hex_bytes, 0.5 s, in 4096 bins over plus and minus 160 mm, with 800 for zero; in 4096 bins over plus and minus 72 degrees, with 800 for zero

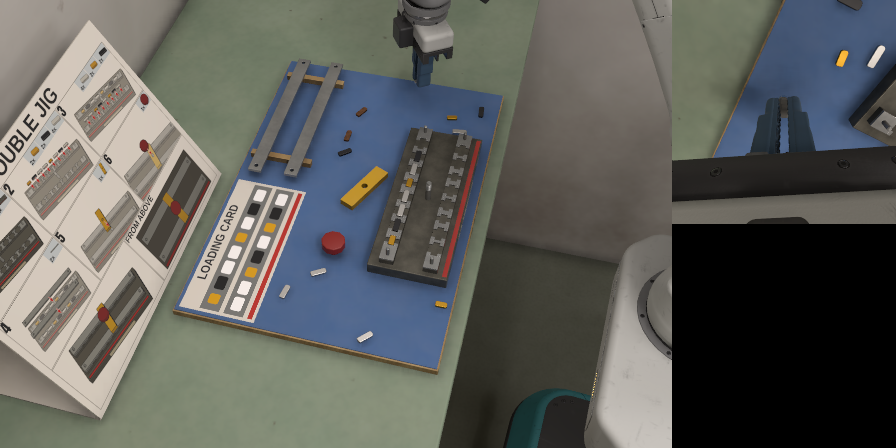R 105 930 1055, 0 100 1, 30 1 -95, 7. Camera 991, -2 77 63, 100 3 0

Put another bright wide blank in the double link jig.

681B747388017F94A2FFF
